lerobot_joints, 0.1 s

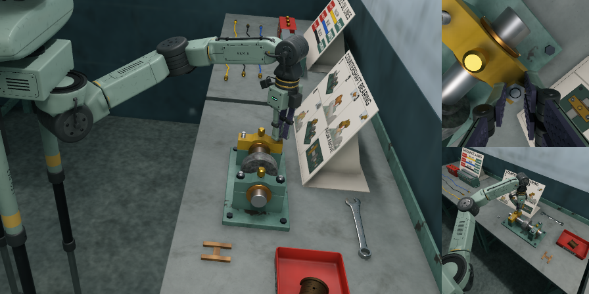R joints -49 105 78 75 -101 -105 15, 799 106 990, 0 0 -100, 68 73 0, 18. Torso joints 618. Base. Camera 683 -1016 1651, -3 84 -55, 99 8 6
{"j1.pos": -49.4, "j2.pos": 104.6, "j3.pos": 77.9, "j4.pos": 74.8, "j5.pos": -101.3, "j6.pos": -105.1, "j7.pos": 14.6, "grip.pos": 15, "t1.pos": 618.2, "forward.pos": 0.0, "left.pos": 0.0, "turn_left.pos": 0.0}

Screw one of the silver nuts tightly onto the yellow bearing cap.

{"j1.pos": -49.4, "j2.pos": 104.3, "j3.pos": 77.7, "j4.pos": 74.8, "j5.pos": -101.1, "j6.pos": -105.2, "j7.pos": 44.5, "grip.pos": 8, "t1.pos": 618.8, "forward.pos": -0.1, "left.pos": -0.2, "turn_left.pos": 0.0}
